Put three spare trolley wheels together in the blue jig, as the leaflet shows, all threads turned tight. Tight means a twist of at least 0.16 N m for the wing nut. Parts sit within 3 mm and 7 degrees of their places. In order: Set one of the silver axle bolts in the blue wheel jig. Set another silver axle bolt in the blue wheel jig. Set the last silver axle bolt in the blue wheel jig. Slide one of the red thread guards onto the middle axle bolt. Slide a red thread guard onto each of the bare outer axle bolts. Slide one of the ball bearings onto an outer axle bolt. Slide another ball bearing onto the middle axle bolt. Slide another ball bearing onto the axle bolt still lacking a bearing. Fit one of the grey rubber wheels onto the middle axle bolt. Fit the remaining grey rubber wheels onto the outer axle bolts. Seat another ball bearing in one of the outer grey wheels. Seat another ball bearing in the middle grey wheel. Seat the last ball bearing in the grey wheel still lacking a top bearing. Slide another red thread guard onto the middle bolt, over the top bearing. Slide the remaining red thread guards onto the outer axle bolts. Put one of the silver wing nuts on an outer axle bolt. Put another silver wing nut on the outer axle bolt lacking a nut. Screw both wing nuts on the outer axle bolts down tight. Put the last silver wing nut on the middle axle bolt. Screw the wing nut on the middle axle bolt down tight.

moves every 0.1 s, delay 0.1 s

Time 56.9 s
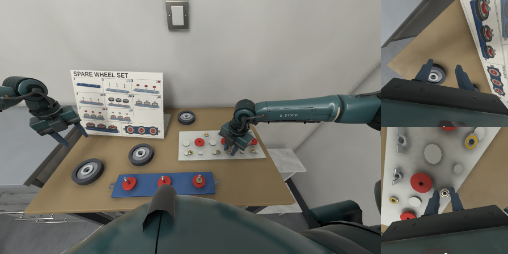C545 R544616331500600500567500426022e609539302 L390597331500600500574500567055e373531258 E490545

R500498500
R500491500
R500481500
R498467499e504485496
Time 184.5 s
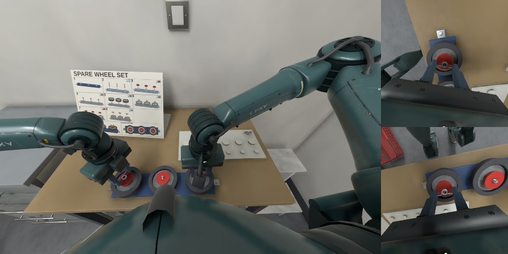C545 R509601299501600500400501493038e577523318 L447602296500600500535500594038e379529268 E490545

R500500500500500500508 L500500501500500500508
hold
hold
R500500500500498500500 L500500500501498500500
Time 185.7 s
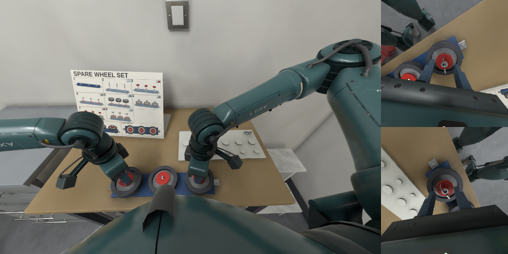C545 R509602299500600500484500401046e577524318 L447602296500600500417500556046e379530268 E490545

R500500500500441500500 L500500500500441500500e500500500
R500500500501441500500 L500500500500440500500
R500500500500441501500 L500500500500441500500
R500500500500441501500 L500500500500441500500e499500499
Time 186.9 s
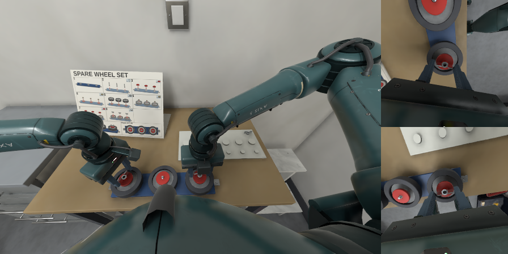C545 R509601299500600500600500508046e578524318 L447602296500600500465500406046e378531267 E490545

R500500500500500500460 L500500500500500500460
R500500500500500500490 L500500500500500500490
R500500500500502500490 L500500500500502500490
R500500500500520500490 L500500500500520500490
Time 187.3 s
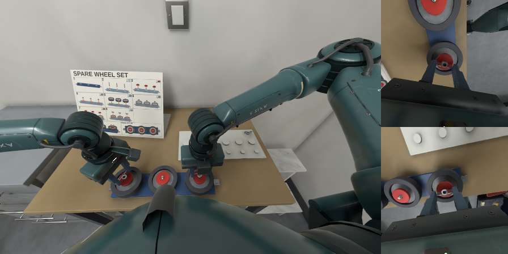C545 R509601299500600500600500508038e578524318 L447602296500600500465500406038e378531267 E490545

R500500500500544500500 L500500500500543500500e500497500
R500500500500556500500 L500500500500556500500
R500500500500558500500 L500500500500558501500
R499500500500546500500e499498500 L500500500500546500500e501498501
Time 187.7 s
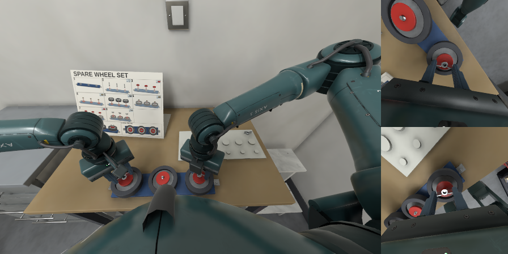C545 R509602299500600500584500446038e578524318 L447602296500600500415500447038e378530267 E490545

R499500500500530500500 L499500500500530500500
R499500500500522500500 L499500500500522500500
R500500500500520500500 L500500500500520500500
R500500500500519500500 L500500500500519501500
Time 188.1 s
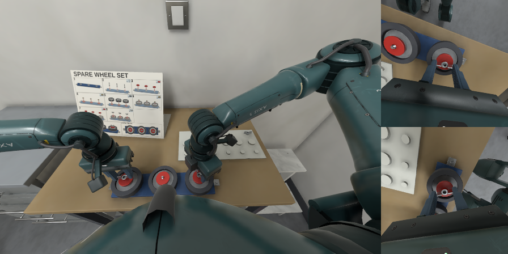C545 R509602299501600500550500414038e577524318 L447602296501600500400501491038e378530267 E490545

R499500500500520500500 L500500500500521501500
R499500500500533500500 L499500500500533500500
R499500500500549500500e500498499 L499500500500548500500e499497500
R500500500500557500500 L499500500501557500500
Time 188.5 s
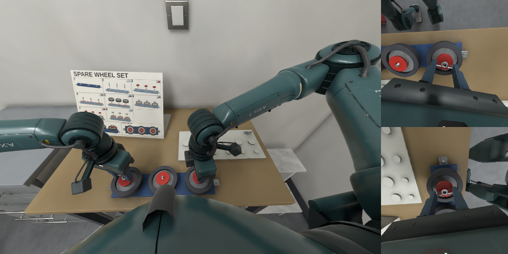C545 R509602299501600500509500400038e577525319 L447602296501600500406501534038e378531268 E490545

R500500500500559500500 L500501500501560500500
R500500500500559500500e501499500 L500501501500560501500e501497502
R499500500500559500500 L500501501500559501500
R499500500500560500500 L500501501501559500500
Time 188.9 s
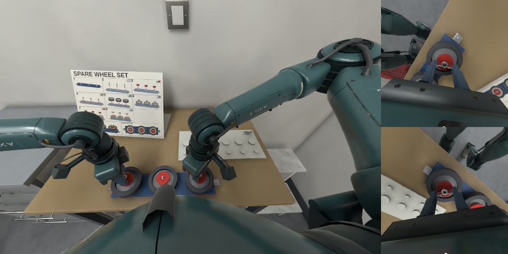C545 R509602299501600500428501430038e577524318 L447602296500600499468500595038e379529268 E490545

R499500500500558500500e501499500 L500501501501557499500e500498499
R499500500499539501500 L500500501500539500500
R499500500499515501500 L500500501501516500500
R499500501500503501500
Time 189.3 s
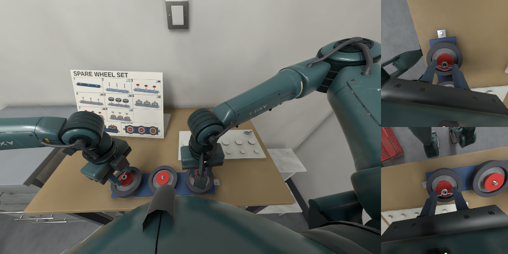C545 R509602299501600500400501491038e577524318 L447602296500600499534501594038e379528268 E490545

hold
R499500500500500501510 L500500501500499500510
R499500500500500501508 L500500501500499500508
hold
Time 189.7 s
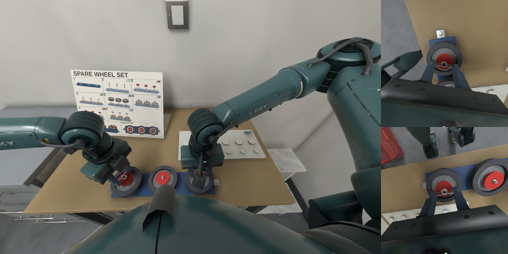C545 R509602299500600500400500492045e577524318 L447602296500600499535501594045e379528268 E490545

hold
R501500500500498500500 L500500499501499500500
R501500501500480500500 L500501500500480500500
R500500500500456500500e499499500 L500500500500456500500
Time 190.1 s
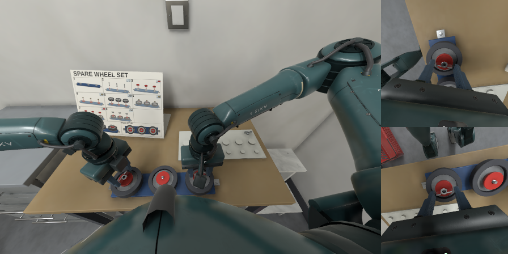C545 R509602299500600500401500487046e577524318 L447602296500600500530500595046e379528268 E490545

R500500500500444500500 L500500500500444500500
R500500500500442501500 L500500500500442500500
R500500500500441501500e500499500 L500500500500441500500e500500500
R500500500501440501500 L500500500500441500500
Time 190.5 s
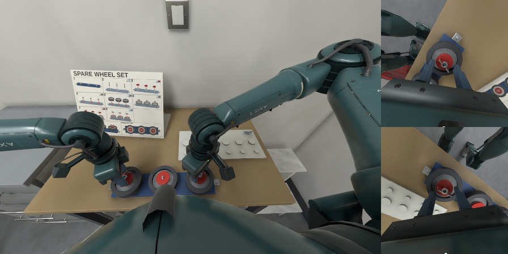C545 R509602299500600500442500418046e578524318 L447602296500600500450500587046e379530268 E490545

R500500500501440500500 L500500500500441500500
R500501500500441500500 L500500500500441500500e499500499
R500500500500441500500e500499500 L500500500500441500500
R500500500500441501500 L500500500500441500500
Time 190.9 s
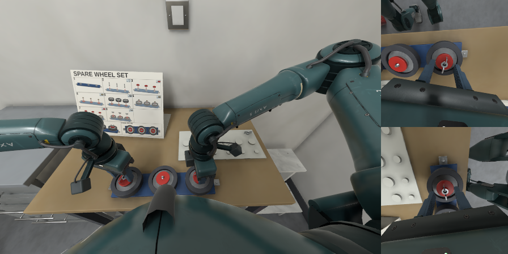C545 R509602299500600500529500404046e577524318 L447602296500600500401500515046e379530268 E490545

R500500500500441501500 L500500500500441500500
R500500500500441500500e500500500 L500500500500440500500
R500500500500441500500 L500500500500441500500e499499499
R500500500500443500500 L500500500500443500500
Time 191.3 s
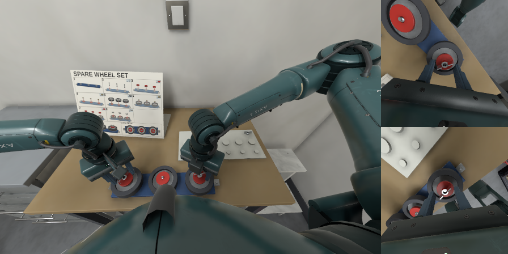C545 R509602299500600500593500463046e578524318 L447602296500600500427500432046e378531267 E490545

R500500500500461500500 L500500500500461500500
R500500500500484500500 L500500500500484500500
hold
hold
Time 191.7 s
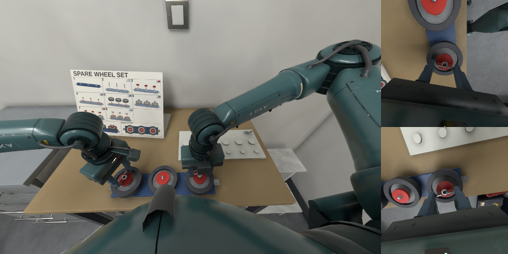C545 R509602299500600500600500508046e578525318 L447602296500600500466500406046e378531267 E490545

R500500500500501500460 L500500500500501500460
R500500500500501500460 L500500500500501500460
R500500500500500500460 L500500500500500500460
R500500500500500500490 L500500500500500500490
